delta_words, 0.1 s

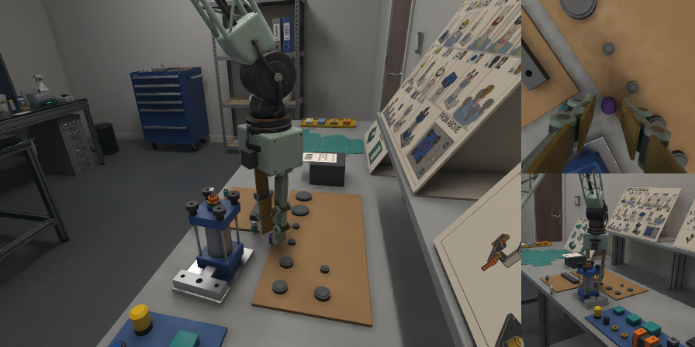R 6 400 567, -1 100 0, 57 0 -82, 37. Camera 1248, -2 42 91, 100 5 0

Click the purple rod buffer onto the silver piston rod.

R down 11 near 1 tipaway 0 open 1
